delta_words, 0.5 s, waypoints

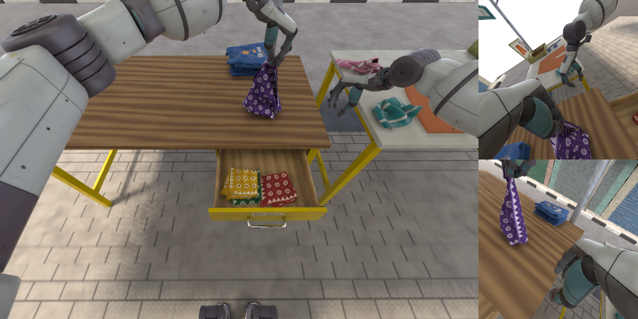R 383 494 578, -15 99 -4, -23 1 97, 35, tips 21 31 153, 30 85 154, 6 86 155. L 126 343 643, 0 100 0, -98 0 -20, 0, tips 18 -47 154, 28 -63 155, 6 -64 154. Base. Head 0 56. Camera 1407, 0 83 56, 100 0 0

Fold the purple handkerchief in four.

R left 50 up 16 away 2 tipnear 2 cw 5 tipleft 11 open 4t500498500i500501500m500501500 L left 49 up 56 away 4 ccw 12t507470488i501521491m501508496 B500500500 E500500
